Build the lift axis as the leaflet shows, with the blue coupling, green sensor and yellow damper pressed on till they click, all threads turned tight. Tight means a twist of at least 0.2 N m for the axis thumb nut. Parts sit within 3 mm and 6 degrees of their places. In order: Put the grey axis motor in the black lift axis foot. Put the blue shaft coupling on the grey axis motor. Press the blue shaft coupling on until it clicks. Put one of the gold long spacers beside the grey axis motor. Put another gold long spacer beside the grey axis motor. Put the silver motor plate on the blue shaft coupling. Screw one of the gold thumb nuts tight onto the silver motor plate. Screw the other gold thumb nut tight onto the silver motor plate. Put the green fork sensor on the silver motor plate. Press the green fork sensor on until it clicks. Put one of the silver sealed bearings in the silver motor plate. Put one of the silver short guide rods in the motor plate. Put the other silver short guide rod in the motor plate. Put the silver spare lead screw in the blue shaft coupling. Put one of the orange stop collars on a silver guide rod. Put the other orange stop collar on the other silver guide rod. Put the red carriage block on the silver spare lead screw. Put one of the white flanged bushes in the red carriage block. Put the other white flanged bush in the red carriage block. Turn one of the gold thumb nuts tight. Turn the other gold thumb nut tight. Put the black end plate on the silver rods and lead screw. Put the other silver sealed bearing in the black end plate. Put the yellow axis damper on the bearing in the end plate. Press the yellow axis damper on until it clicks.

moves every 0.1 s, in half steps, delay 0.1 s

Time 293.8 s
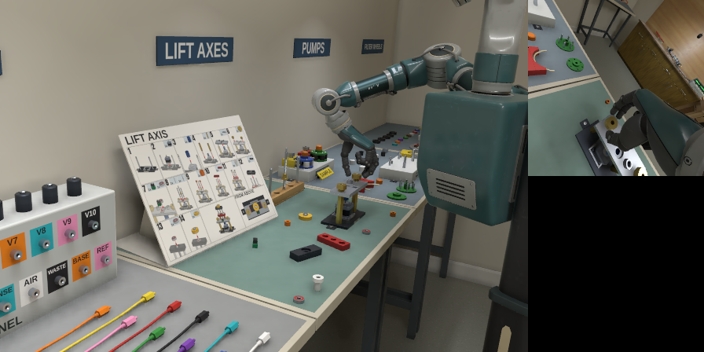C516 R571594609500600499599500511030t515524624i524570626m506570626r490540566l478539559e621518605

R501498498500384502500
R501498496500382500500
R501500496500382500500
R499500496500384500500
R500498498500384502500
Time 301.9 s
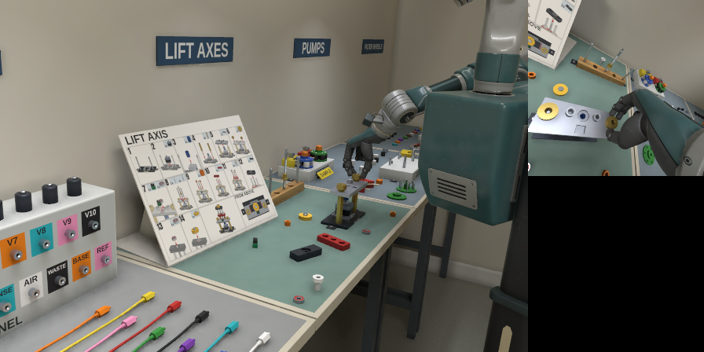C516 R572594608501600501428500570023t515528624i524566626m506567626r490540566l479539560e664516604

R500506498498428500500t500504500i499499499m500499499
R500506500498434500500t500504499i499494498m500498499
R500504500499458502500t501511496i499489497m500495497r500500497l500500498
R500502500500488502500t501517494i499487497m500491497
R499502496500526500500t501519494r500500497l501500497e505522505
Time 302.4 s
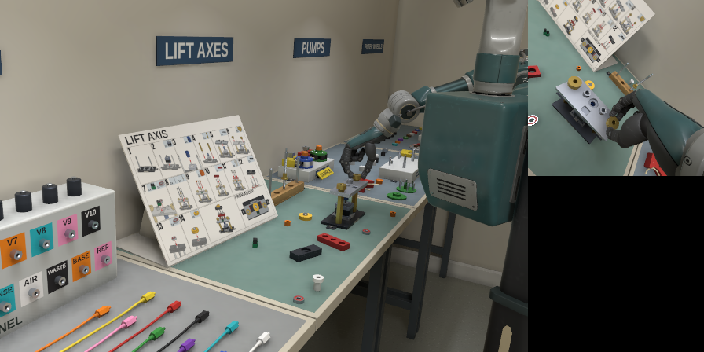C516 R572595609500600500403500524018t516530624i524563626m506564625r490540565l479539559e673518602

R499502496500554498500t500514496i498491498m500494499r500500497l501501497e501542512
R500502498500572498500r500500497e490550517
R500502498501588498500t503515495i498491497m500493497r500500497l500500498
R500502498501602498500t503518494i498489496m499491496r500500497l500500498
R500502498501610498500l500500498
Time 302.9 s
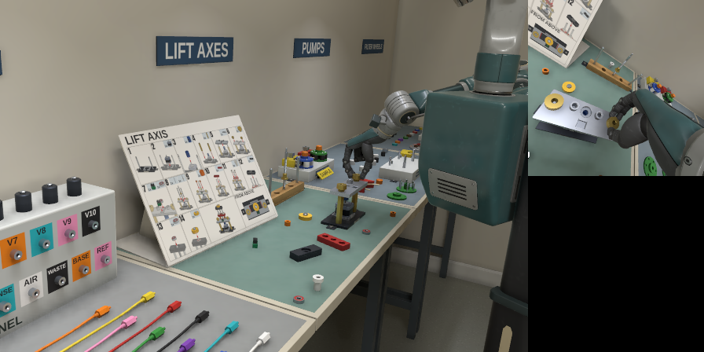C516 R572595608501600500430501572017t514531624i524563626m507564625r490540560l479540555e670525605

R500502498501616498500t503518494r500501497l500501498
R502502500501620498500m500492497l500501498
R501502498501620498500
R501502498501620498500e390490498
R501502498501620496500m500493498r500501499l500501499e393466485
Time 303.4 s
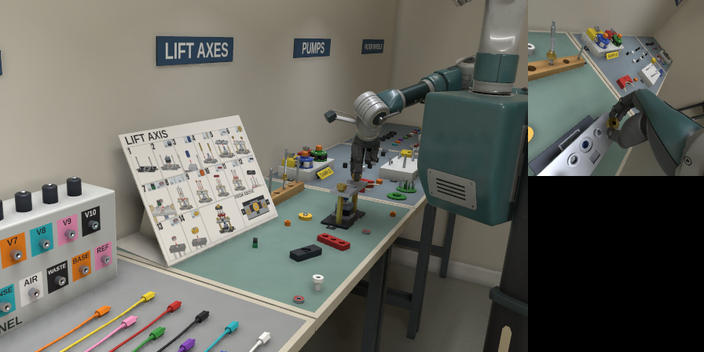C516 R571595609499600499525501597017t515531624i524562625m506564624r490541557l478541552e643524609

R501500498501620496500
R500500498500618498500
R501502498500618498500r499502499
R501500498500618498500
R500500498500618498500
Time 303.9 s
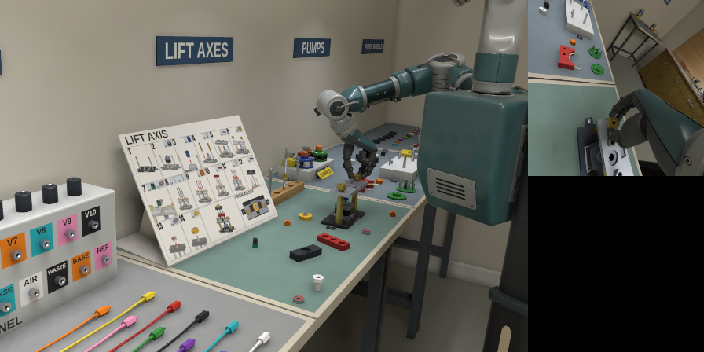C516 R571595609500600500596500527017t514530624i524562625m506563625r490542556l478542551e625524607

R499500496500618500500
R499500496500618500500
R500500498500618500500e531518509
R500500498500618500500t504519493
R499500496500618500500
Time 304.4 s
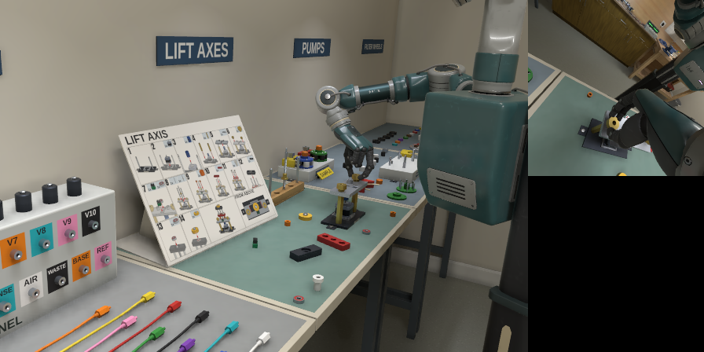C516 R572595609500600500571500430017t514531624i524562625m506564625r490543556l478542551e627530609

R500500498500618500500
R501500498500618500500t502515496i498492498m500495498e590502505
R501500498500618500500t502513496
R501500496500618500500t502515495i498491497m500494497
R499500496500618500500t503518495i499490497m499493497
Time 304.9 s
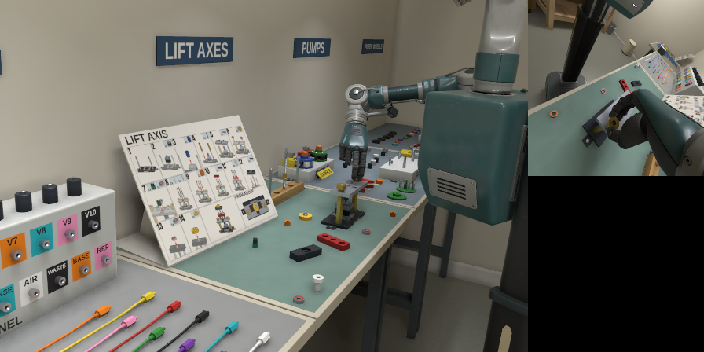C516 R572595609500600500474500403018t515531624i524563626m506564625r490543556l478542551e647531610

R500500498502618500500t503519494i498489497m499492497e598482478
R500500498502610500500
R499500496500598500500
R498500499500584500500t503515495i498490497m500494498
R498500499500552500500t504513496i499492497
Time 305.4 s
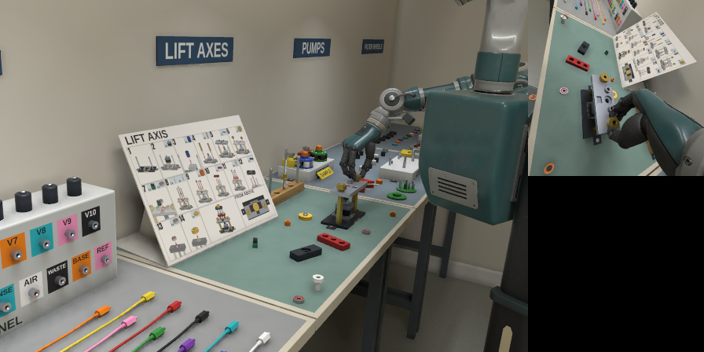C516 R572595609500600500406501465017t514531624i524563626m506564625r490543556l478542551e669526605

R498500499500522502500
Rt505516495i499492497
Rt506519494i498491497m500493497
R499500496m500492497
Rt506519494
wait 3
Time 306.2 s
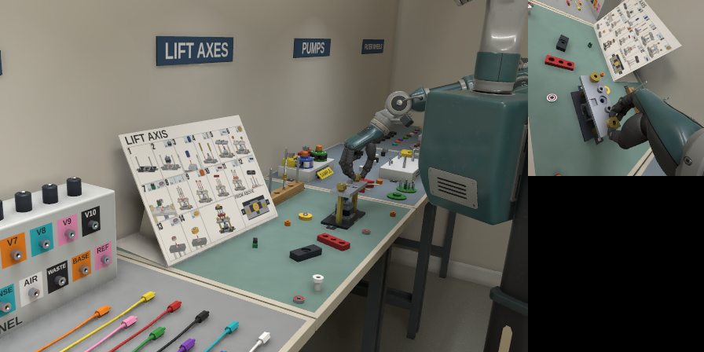C516 R572595609500600500402500480017t513531624i525562625m506564625r490543556l478542551e672523604

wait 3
Rt507518494
Rt503509498i499496499m500496499
Rt500499500i500501500m500500501
Rm500501500
Rt500499500i500502500m500502500
Rt501498500i500502500m500502499
Rt501497500i500503500m500503500
Rt501495500i500507500m500504500r500499502l500500502
Rt501496500i499509500r500498506l501498505
R499498496i499509500r500499504l500499503
Ri499508500r501497504l501498505
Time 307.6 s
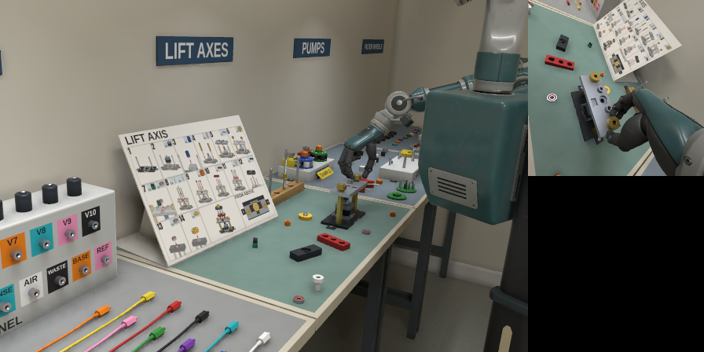C516 R572596609500600500402500480029t514524624i524566625m506570625r490542558l478541553e672523604

R497498497500476500500t501500500i500507501r501498504l501499504e496528507
R498494499502438500500i500507501e481556517
R498492500500408500500i501506502r500500502l500500502
R499494496500392500500r499500502
R497496497500388500500i501499500r499501501
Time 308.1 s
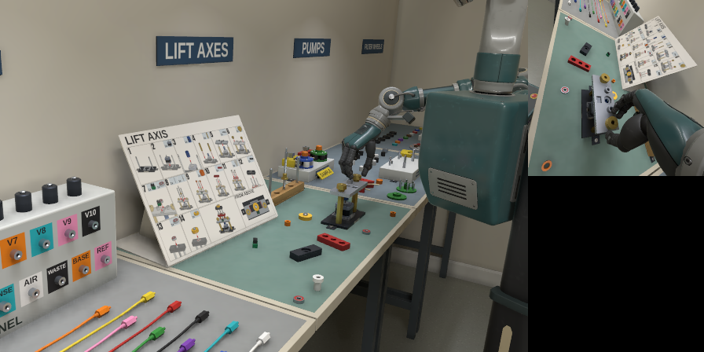C516 R572595609500600501415501447034t515523624i523575625m506570625r491539564l479539559e668531606

R497498497500386500500i500495499r500501501
R500500498498386500500i500495499r500501501
R499500496500386500500i500496500e395496507
R499500496500386500500
R499498496502386500500
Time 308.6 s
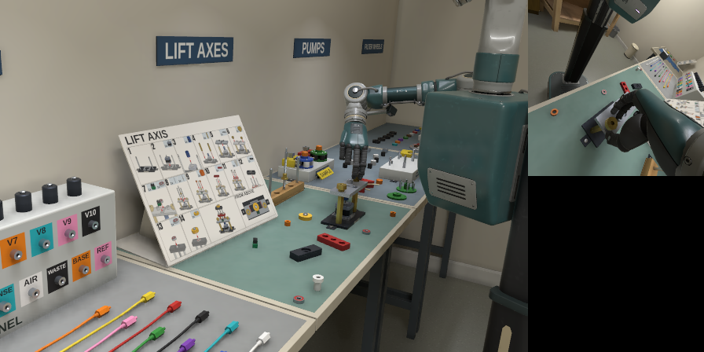C516 R572594609499600500500500400032t515523624i523571625m506570625r490540566l478539559e644534611

R500500498502386500500e415480490
R500500498502386500500e419444481
R500500498502402500500e441440479
R501504498502444500500
R502510500t500503500i500495500m500496500
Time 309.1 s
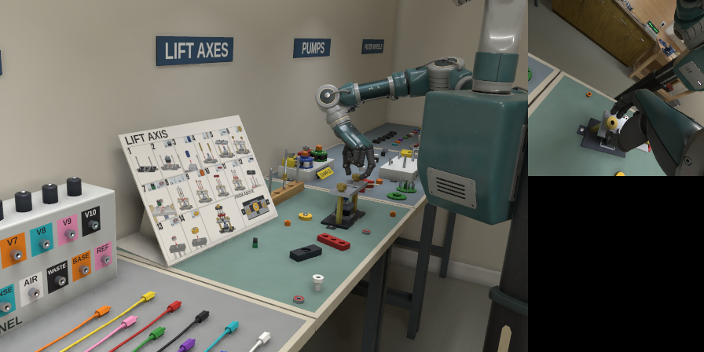C516 R571594609499600499583500444032t515523624i524570625m506570625r490540566l478539559e625525608

Rm500495500
Rt500503501i500495500m500495500
Rt500503501i500495500m500495500
Rt500504500i500495500m501500500
Rt500505500i500499500
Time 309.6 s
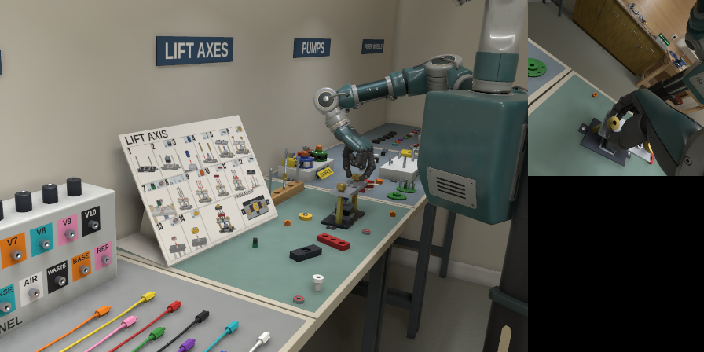C516 R571596609499600499587500450023t515527625i524565626m506565626r490540566l478539559e624525607

R499500496500498500500t500506500m500501500
Rt501509498i499494498m499494498r500500499
Rt502518494i498487496m499489496r500500497l501500498
Rt503527489i497482494m499485494
Rt502527489r500500497l501501497
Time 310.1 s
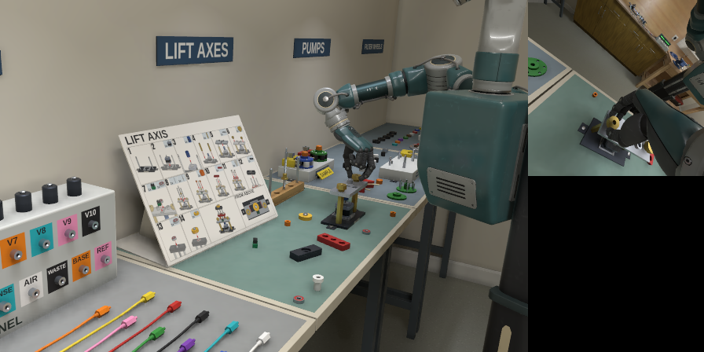C516 R571596609499600499587500451018t516530625i524563626m506563625r490540564l479539558e624525607

Rt501522492i498486496m500490497r500500497
Rt501519493i498487496m500492497l500500498
Rr500500497l500500498
Rl500500498
hold
Rt500520493r500501497l500501498
R500498498502506500500
R498498499501520498500
